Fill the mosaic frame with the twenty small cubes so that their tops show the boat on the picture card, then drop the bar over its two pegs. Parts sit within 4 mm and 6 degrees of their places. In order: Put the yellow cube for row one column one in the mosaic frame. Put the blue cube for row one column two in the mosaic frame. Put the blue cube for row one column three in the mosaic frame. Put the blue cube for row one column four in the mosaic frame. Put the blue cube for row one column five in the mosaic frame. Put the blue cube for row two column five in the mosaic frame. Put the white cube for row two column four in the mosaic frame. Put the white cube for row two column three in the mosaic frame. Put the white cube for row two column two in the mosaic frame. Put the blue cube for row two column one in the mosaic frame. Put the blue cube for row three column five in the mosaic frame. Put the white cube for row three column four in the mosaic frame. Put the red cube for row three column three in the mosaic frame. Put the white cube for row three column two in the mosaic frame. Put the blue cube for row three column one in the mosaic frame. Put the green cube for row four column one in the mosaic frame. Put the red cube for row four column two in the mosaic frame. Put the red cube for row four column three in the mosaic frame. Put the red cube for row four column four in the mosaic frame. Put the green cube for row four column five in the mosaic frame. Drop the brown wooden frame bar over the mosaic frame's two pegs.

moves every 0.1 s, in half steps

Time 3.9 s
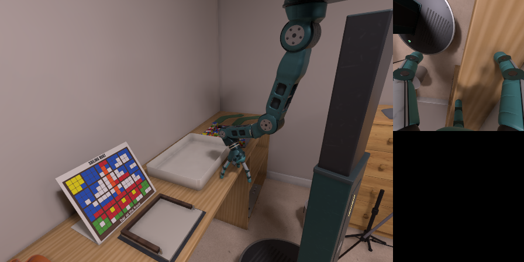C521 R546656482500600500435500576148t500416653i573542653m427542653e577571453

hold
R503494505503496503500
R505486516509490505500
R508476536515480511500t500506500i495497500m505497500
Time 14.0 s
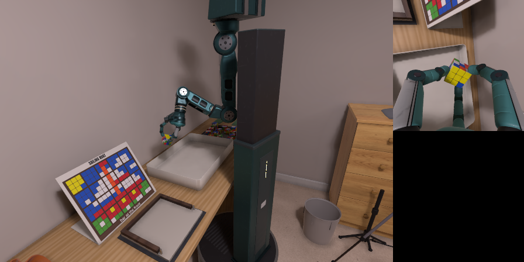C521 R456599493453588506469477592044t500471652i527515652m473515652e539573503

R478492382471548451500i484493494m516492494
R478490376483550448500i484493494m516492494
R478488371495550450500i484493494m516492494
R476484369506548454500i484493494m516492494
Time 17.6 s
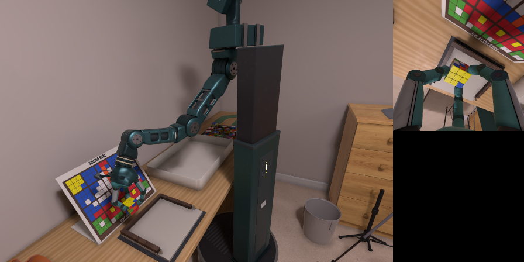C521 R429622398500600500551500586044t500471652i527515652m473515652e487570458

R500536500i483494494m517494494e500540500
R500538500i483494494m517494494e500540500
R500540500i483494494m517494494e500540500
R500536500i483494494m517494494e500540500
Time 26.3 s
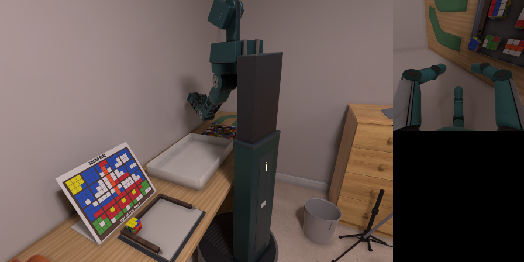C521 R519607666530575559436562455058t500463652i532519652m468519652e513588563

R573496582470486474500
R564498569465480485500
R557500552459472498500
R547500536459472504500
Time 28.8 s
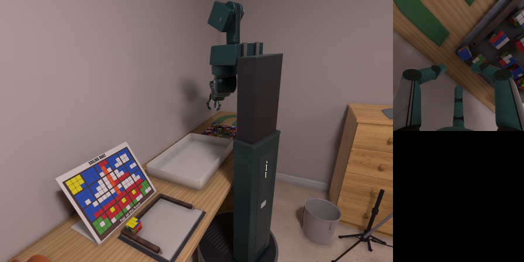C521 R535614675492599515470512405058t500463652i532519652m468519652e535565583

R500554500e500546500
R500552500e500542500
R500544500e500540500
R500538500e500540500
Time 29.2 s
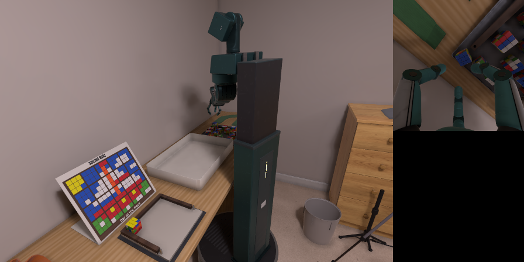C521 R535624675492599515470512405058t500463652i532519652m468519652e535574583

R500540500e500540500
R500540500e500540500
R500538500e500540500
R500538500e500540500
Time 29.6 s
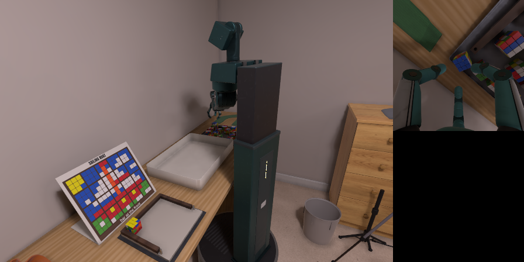C521 R535634675492599515470512405058t500463652i532519652m468519652e535583583

R500538500e500540500
R500530500e500540500
R500514500e500526500
hold
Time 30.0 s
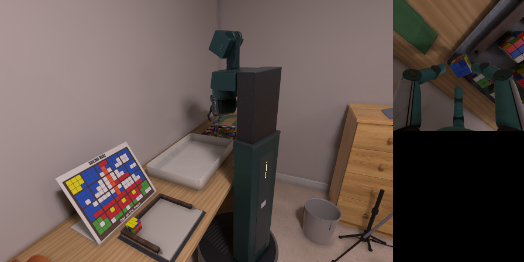C521 R535640675492599515470512405058t500463652i532519652m468519652e535591583

hold
hold
hold
R496508501
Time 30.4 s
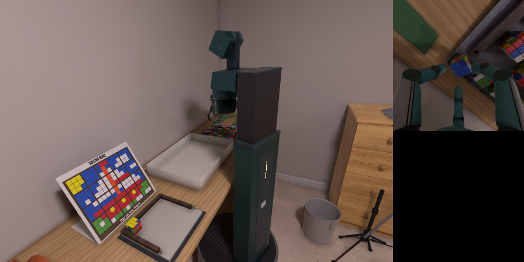C521 R535640675492598515470512405058t500463652i532519652m468519652e535591583

R493516502
R495526503
R497534501
R500534500
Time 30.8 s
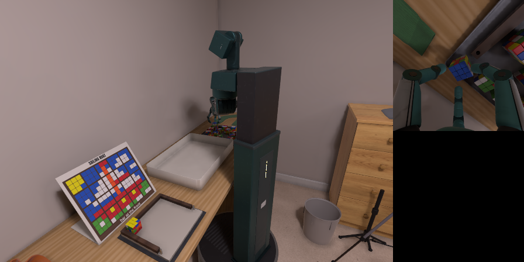C521 R534645675492599515470512405058t500463652i532519652m468519652e534590584

R501528498t500502500i498499500m502499500
R500518500t500504500i496498500m504498500
R500510500t500504500
R500504500t500504500i496498500m504498500
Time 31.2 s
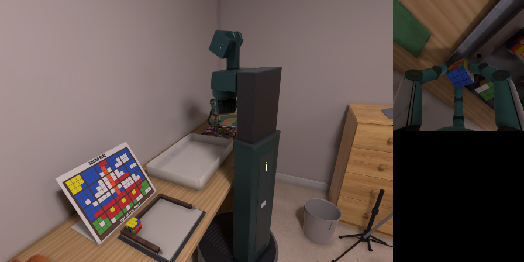C521 R534649675492599515470512405051t500466652i529517652m471517652e534590584

Rt500504500i496498500m504498500
Rt500500501i499500500m501500500
Rt500505499i494496498m506496498
Rt500510496i487493495m513493495
R500494500t500513495i484491493m517490493
R500484500e500484500
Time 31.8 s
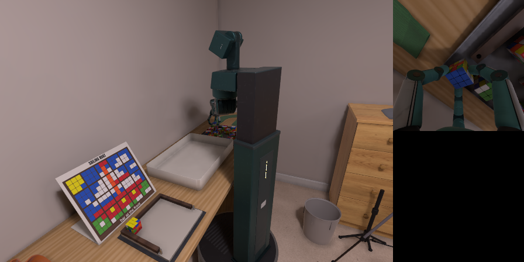C521 R534649675492599515470512405045t500469652i526515652m473516652e534590584

R500470500i486492494e502466501
R500458500e500458500
R500452500e500462500
R500450500e501466498
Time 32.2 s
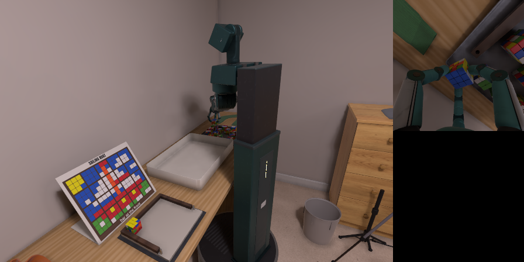C521 R534641675492599515470512405045t500469652i526515651m473516652e534582584

R498456499e501464498
R499460497e500460500
R500460500e500456500
R500458500e502458501
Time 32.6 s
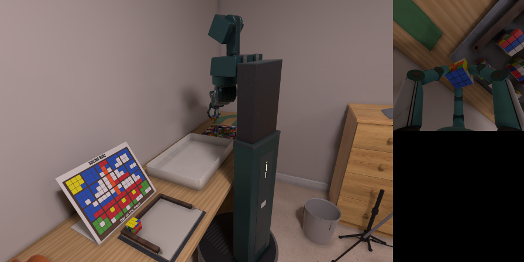C521 R534631675492599515470512405045t500469652i526515651m473516652e534574584

R500460500e502460501
R500460500e500462500
R500462500e502462501
R500462500e500462500
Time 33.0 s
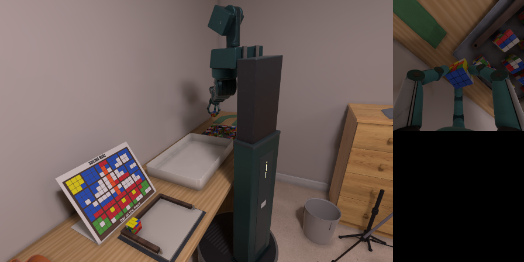C521 R534623675492599515470512405045t500469652i526515651m473516652e534565584

R500464500e500462500
R500464500e500464500
R501466498e501464498
R500460500e501460498
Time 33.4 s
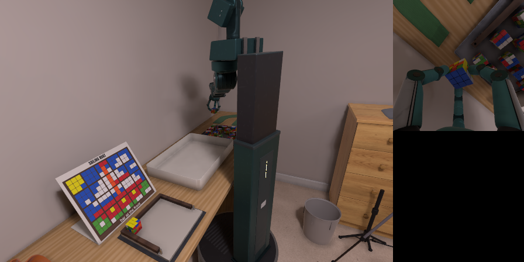C521 R534616675492599515470512405045t500469652i526515651m473516652e534557584

R500460500e500460500
R500460500e500462500
R499466497e500464500
R498474499e500458500
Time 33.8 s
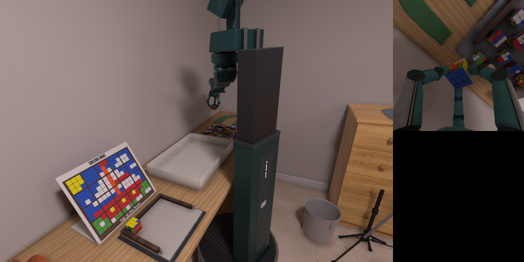C521 R534606675492599515470512405045t500469652i526515651m473516652e534548584

R500488500e502472501
R500496500
hold
hold
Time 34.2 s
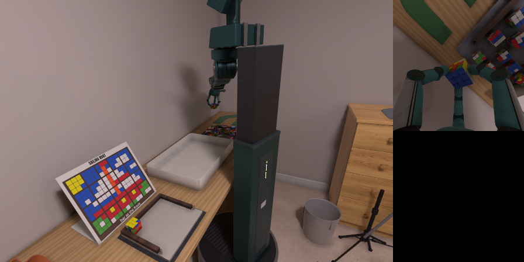C521 R534605675492599515470512405045t500469652i526515651m473516652e534545584

hold
R490496484496500501500
R475496465489500501500
R458496434483502501500i486492495m515490494
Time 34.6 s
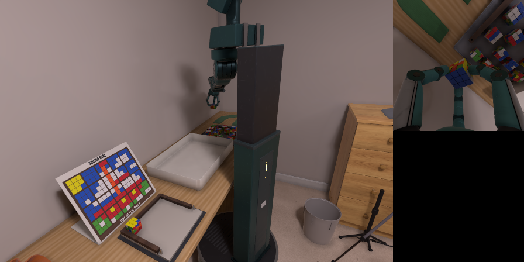C521 R532605672492599512470509405045t500469652i526515651m473516652e533549582

R442494410477504501500m515490494
R437494394471504499500m515490494
R439492388471504497500m515490494
R441496387474504496500m515490494
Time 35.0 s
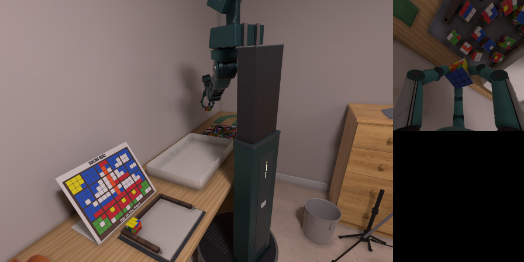C521 R519603650492600494467492406045t500469652i526515652m473516652e526563574

R442498385477504495500m515490494
R444500384483506495500m515490494
R444504384487506494500m515490494
R444508384495508494500m515490494
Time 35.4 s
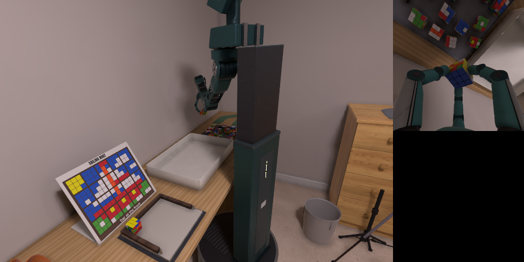C521 R507603624496598483463482409045t500469652i526515652m473516652e518575562

R444510384504510495500m515490494
R443514381515514498500m515490494
R439518382526516504500m515489494
R436518385538522514500m515489494
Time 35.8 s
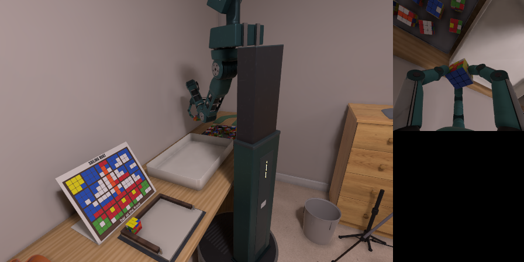C521 R494606599495600495454493411045t500469652i526515652m473516652e514589542

R433516387545528525500m515489494
R433510393545532535500m515489494
R436504404542536545500m514489494
R437500413535536555500m514489494
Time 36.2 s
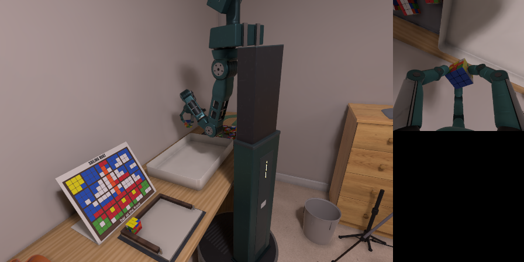C521 R479608577474591532434508426045t500469652i526515652m473516652e521600514

R438498418526536563500m514489494
R441498421512534567500m514489494
R444500419501532570500m514489494
R446500418487528569500m514489494
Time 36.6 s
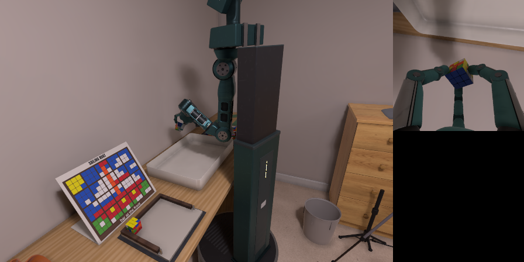C521 R465607560447566554419479445045t500469652i526515652m473516652e534601503

R449502417475524567500m514489494
R453504416463522564500i486493495m514489494
R458504415452518558500m514489494
R463504413442514551500m514489494
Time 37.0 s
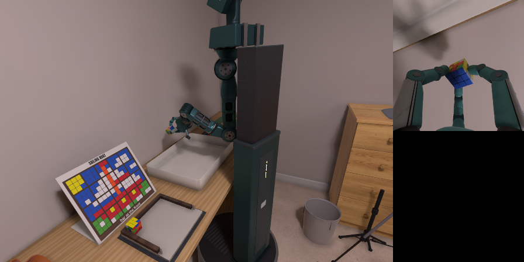C521 R455607541429548551433432470045t500469652i526515652m473516652e540601503

R468506410436510545500m514489494
R474506410430510535500m514489494
R480508412427508525500m514489494
R484508411424508516500m514489494
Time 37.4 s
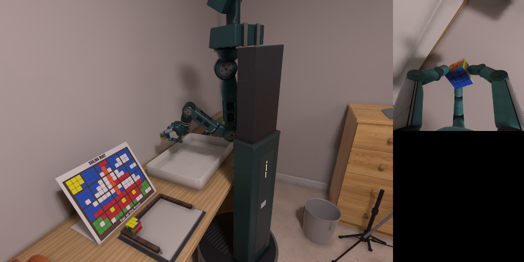C521 R449608522420549534454413515045t500469652i526515652m473516652e542601503

R490508413422510507500m514489494
R494508412423514497500m514489494
R496510413425518487500m514489494
R498512413427520479500m514489494
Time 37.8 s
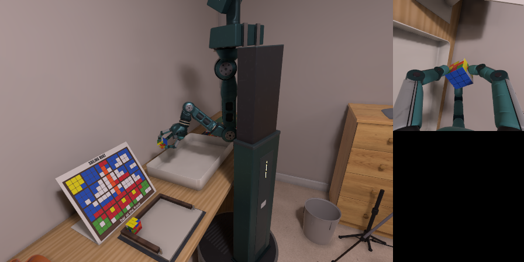C521 R448610502423563512458436565045t500469652i526515652m473516652e539601503

R500514412431524472500m514489494
R501514410437530466500m514489494
R500516408446536460500m514489494
R498518401454540454500m514489494
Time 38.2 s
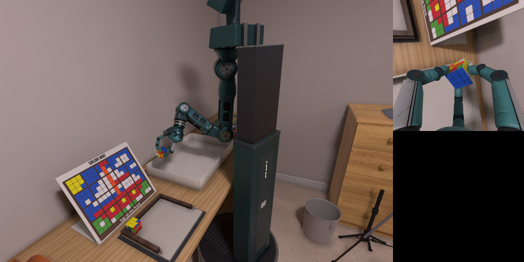C521 R450614482442581496468482593045t500469652i526515652m473516652e532601503

R494520393461542450500m514489494
R487520383473542447500m514488494
R481520374485538449500m514488494
R474520370491530455500m514488494
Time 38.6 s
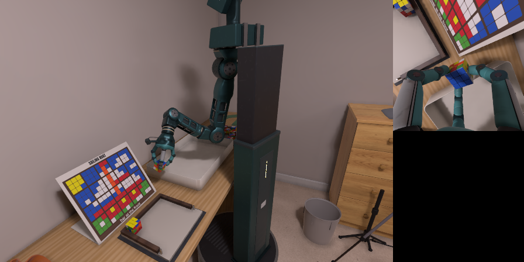C521 R449619457474596491497508600045t500469652i526515652m473516652e517599497

R469518373495520463500m514488494
R464514373497508470500m514488494
R463512373496500474500m514488494
R463516377495496477500m514488494
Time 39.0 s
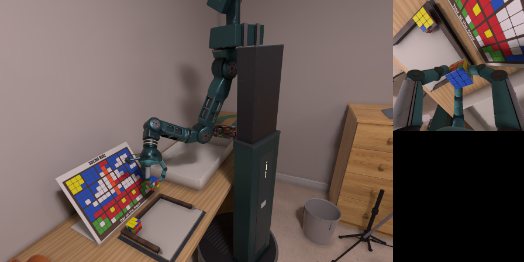C521 R443624429499600491508509599045t500469652i526515652m473516652e499591483

R466522382493494481500m514488494
R472526401493494487500m514488494
R481528427494494492500m514488493
R489530457495496494500t500512495m514488493
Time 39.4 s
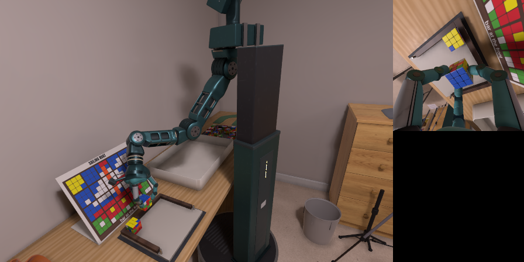C521 R438630408511599489504510599045t500469652i526515652m473516652e487578470

R491530481m514488493
R495520496i487493495m514488494
R498506499497500501500i487493495m514488494
Ri487493495m514488494
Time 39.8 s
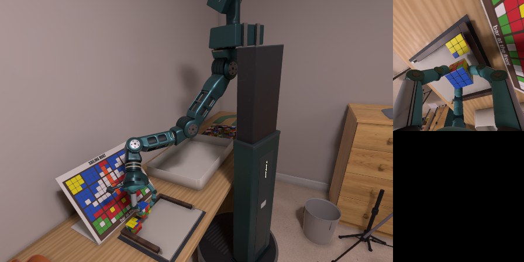C521 R438634405512599488504512599044t500469651i526515652m473515652e485576468

Ri487493495m514488494
Ri487493495m514488494
Ri487493495m514488494
Ri487493495m514488493
Ri487493495m514488493
R499502502i487493495m514488493
R502518501m514488494
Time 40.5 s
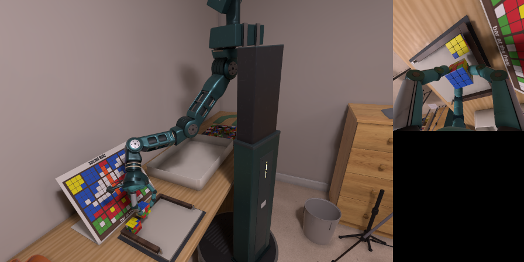C521 R437635405512599487504512599044t500469651i526515652m473515652e485576468

R502536501500502500500m514488494
R499542497m514488494
R496540492m514488493
R496534492m514488493
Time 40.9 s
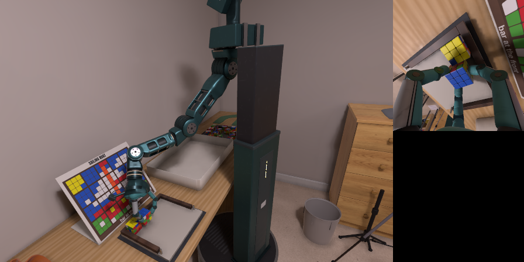C521 R437643405512598487505512599044t500469651i526515652m473515652e484574467

R499526497t500509497i490495496m511491495
R500516500t500503499i497498499m504497499
R500508500t500499500i501500500m499500500
Rt500499500i501501500
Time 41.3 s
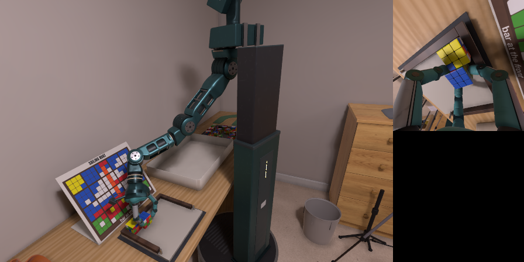C521 R437647404512599487505512599048t500468652i527516652m472516652e482572466

R500496500t500499500i502501500m499501500
R500470500t500498500i502501500m499501500
R505448497
R529460488
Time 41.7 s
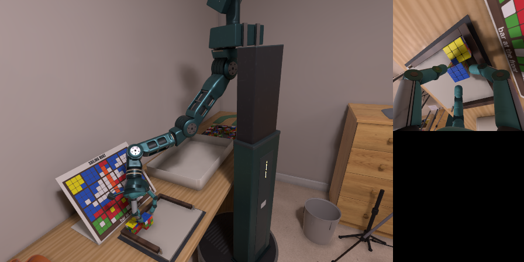C521 R438640404511599487505513599051t500466652i529517652m470517652e484574467

R553484477i501501500m499501500
R563496472t500499500i502501500
R562500471
R547508477m499501500
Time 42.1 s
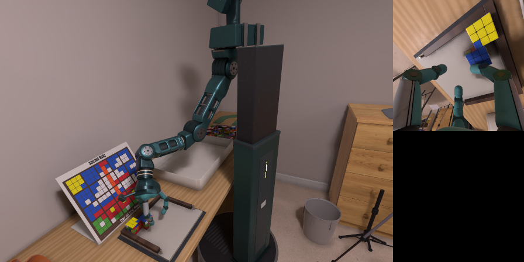C521 R451639398511599487505512599054t500465652i531518652m469518652e493581467

R530514484
R514522494t500499500
R502528501
R487520507
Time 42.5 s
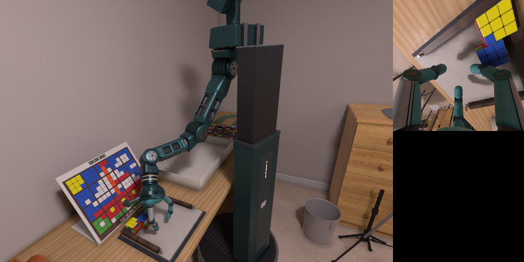C521 R453644397511599487505512599055t500464652i530517652m469518652e496582466

R476506509t500500501
R476504511i502501501
R478504510
R485502508
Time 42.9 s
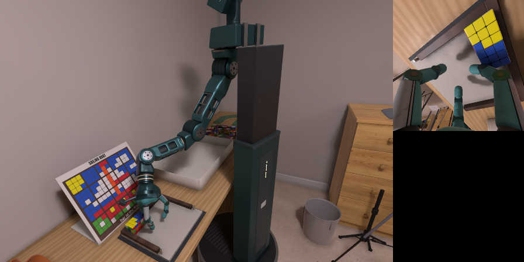C521 R449644399511599487505512599053t500464653i528516652m469518652e493580466

Ri504502501
Ri506503502
hold
R499500502i507504502
R499482502
